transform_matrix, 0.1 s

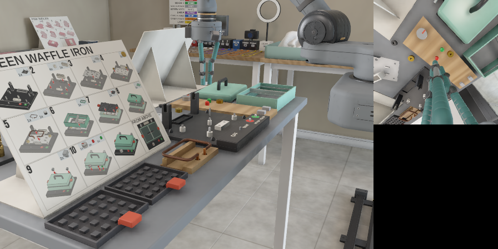R 605 -135 104, 1 0 -100, -5 -100 0, 14. Base. Camera 43 1014 355, 46 -83 -31, -88 -48 0
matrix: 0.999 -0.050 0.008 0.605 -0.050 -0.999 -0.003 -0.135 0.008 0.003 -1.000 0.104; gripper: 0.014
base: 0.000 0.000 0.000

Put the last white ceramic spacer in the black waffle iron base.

matrix: 1.000 0.029 -0.004 0.577 0.029 -1.000 0.001 -0.093 -0.003 -0.001 -1.000 0.104; gripper: 0.008
